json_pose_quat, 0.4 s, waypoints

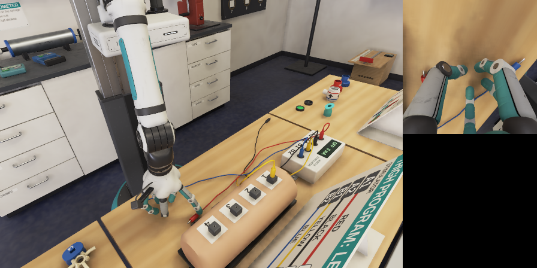R 566 -129 24, -5 -5 -100, -92 39 2, 38, tips 0 -20 147, 25 -8 147, 18 25 147, -18 24 147, -93 -30 143. Base. Camera 1012 -244 581, -71 40 -58, 52 85 -6
{"arm": {"position": [0.566, -0.129, 0.024], "rotation": [0.033, 0.554, -0.832, 0.009], "gripper": 0.038, "thumb": [0.000, -0.020, 0.147], "index": [0.025, -0.008, 0.147], "middle": [0.018, 0.025, 0.147], "ring": [-0.018, 0.024, 0.147], "little": [-0.093, -0.030, 0.143]}, "base": [0.000, 0.000, 0.000]}

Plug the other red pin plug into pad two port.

{"arm": {"position": [0.546, -0.136, 0.024], "rotation": [0.035, 0.555, -0.831, 0.010], "middle": [0.018, 0.024, 0.147], "ring": [-0.018, 0.025, 0.147], "little": [-0.091, -0.029, 0.143]}}
